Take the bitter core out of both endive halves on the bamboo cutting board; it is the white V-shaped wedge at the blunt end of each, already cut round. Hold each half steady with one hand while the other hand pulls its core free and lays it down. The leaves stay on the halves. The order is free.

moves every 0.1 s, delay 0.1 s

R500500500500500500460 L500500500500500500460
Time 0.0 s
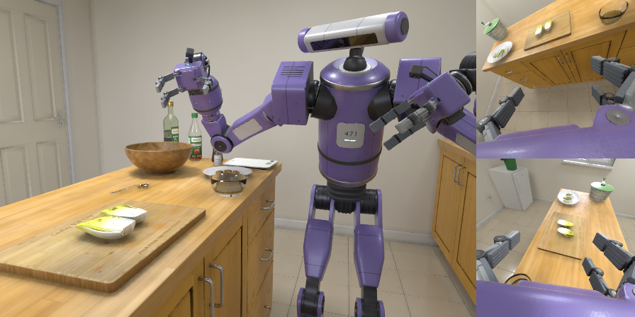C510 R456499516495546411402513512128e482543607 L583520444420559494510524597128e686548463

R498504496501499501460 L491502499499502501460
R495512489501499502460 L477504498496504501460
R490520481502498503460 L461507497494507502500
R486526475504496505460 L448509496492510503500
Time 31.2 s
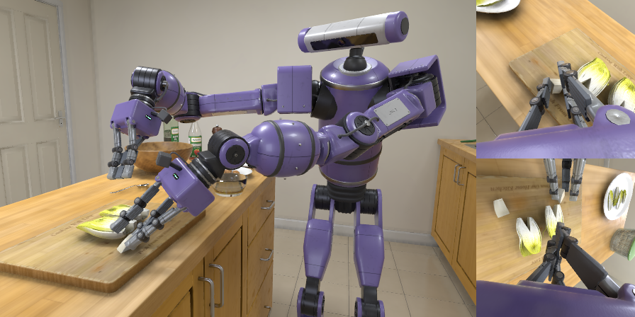C510 R435542440487584447447448432000e452509555 L452565407427564475442463573021e570523464

L499500500500500500500
hold
hold
hold
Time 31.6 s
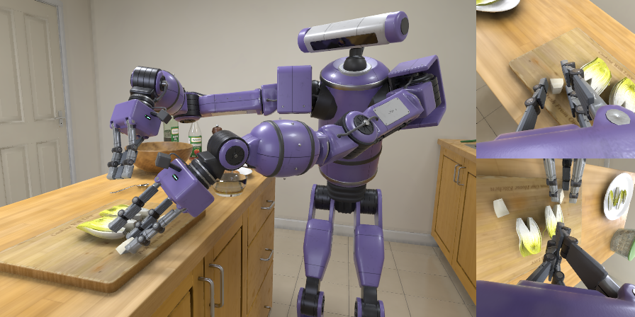C510 R435542440487584447447449432000e452509555 L452566407427564475442463573034e570523465

hold
hold
L501500501
L502499501
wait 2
L500501500
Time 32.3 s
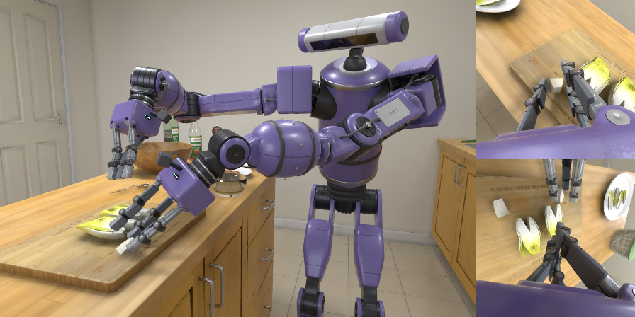C510 R435542440487584447447449432000e452509555 L452565407427564475442463573034e571524464

hold
hold
hold
R503496503500500500540 L507493502
R505493505500500500540 L515485505500500500526
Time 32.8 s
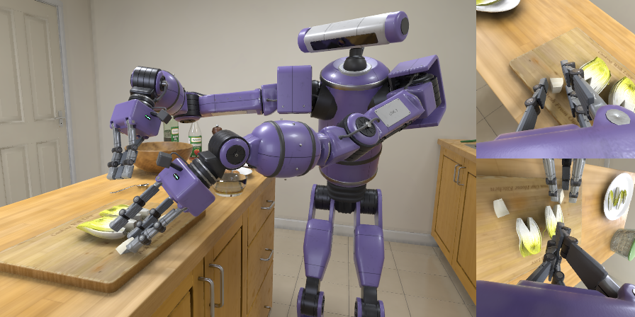C510 R435542440487584447447449432000e452509555 L452565408427564475442463573034e571524464

R509489508500500500540 L524475507
R511486509500500500540 L528467509e529520483
R510486510500500500540 L529462509e525513485
R509487510501500500540 L526462508e520505487
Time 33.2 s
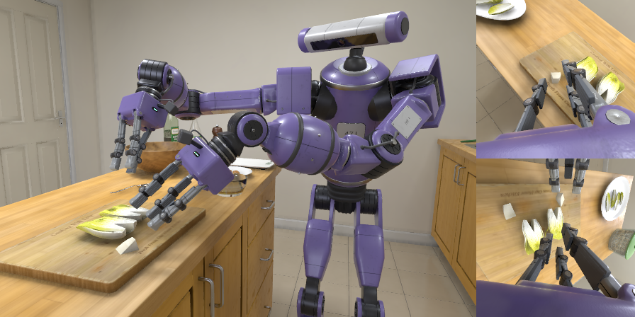C510 R439536444487583446447448433034e452507559 L464551412427564474442463573053e585534456

R508489508501500500526 L520468506e513500489
R506492506 L514478505
R503497503 L507489502
hold
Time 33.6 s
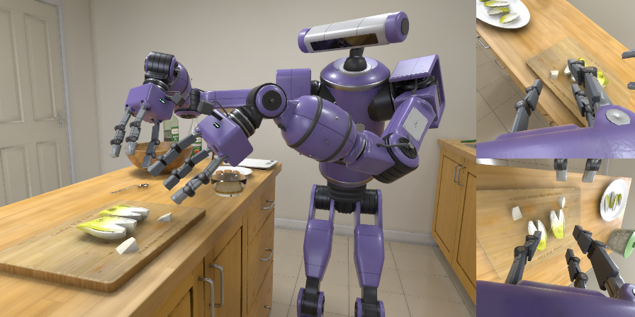C510 R442533447487584447447449432060e452506560 L471541414427564475442463573060e590535453

L500500500
hold
hold
hold
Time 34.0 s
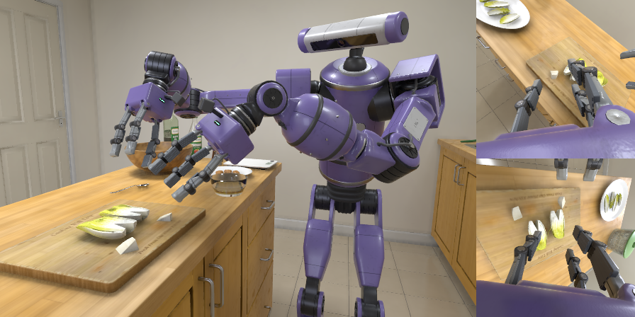C510 R442533447487584447447449432060e452506560 L471540414427564475442463573060e590534452

hold
hold
hold
hold
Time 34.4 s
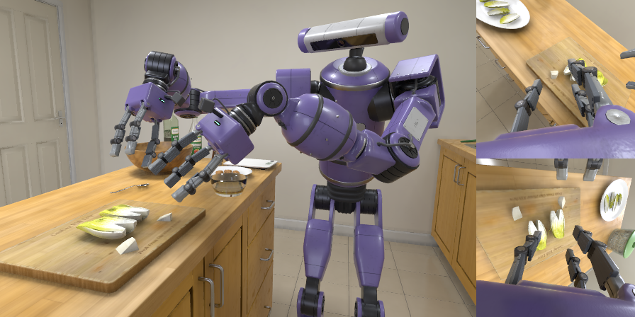C510 R442533447487584447447449432060e452506560 L471540414427564475442463573060e590534452

hold
hold
hold
hold
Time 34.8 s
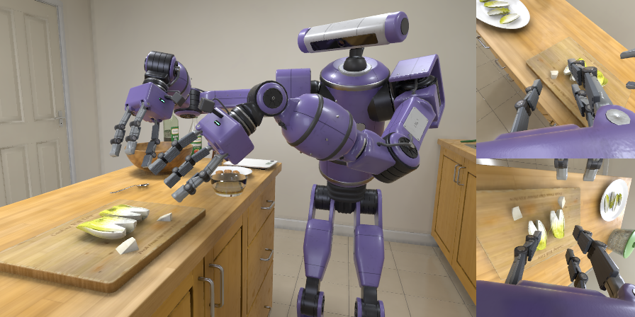C510 R442533447487584447447449432060e452506560 L471540414427564475442463573060e590534452

done
